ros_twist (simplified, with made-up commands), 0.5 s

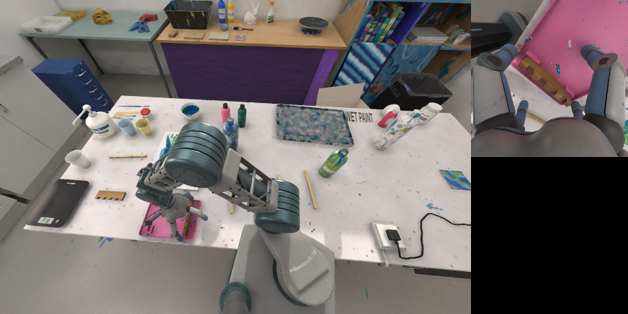R 128 439 41, -2 -18 -98, 98 20 -6, 151, tips 0 -85 157, 84 0 158, 0 85 157, -83 0 158. Base. Head 17 56. Camera 8 184 777, 53 16 -83, 29 -96 0

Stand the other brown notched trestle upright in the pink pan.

twist: {linear: {x: 0.102, y: -0.045, z: 0.102}, angular: {x: 0.45, y: -0.03, z: 0.06}}
gripper: {position: 0.142}
thumb: {thumb_x: 0.000, thumb_y: 0.006, thumb_z: 0.002}
index: {index_x: -0.009, index_y: 0.000, index_z: 0.001}
middle: {middle_x: 0.000, middle_y: -0.007, middle_z: 0.000}
ring: {ring_x: 0.009, ring_y: 0.000, ring_z: 0.003}
cmd_vel: {linear: {x: 0.000, y: 0.000}, angular: {z: 0.000}}
head: {pan: 0.00, tilt: 0.00}
